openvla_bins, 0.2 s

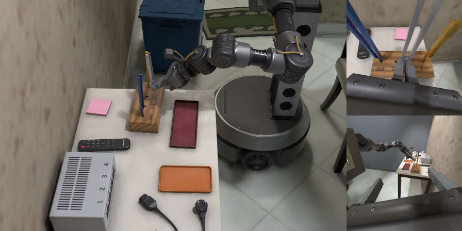R -24 -726 1914, 14 75 -65, -95 -7 -30, 110. L -63 -102 1557, -76 35 54, 26 -59 76, 6. Camera 1164, -1 -70 -71

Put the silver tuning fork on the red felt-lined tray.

128 128 128 128 128 128 255 137 137 123 110 149 129 0
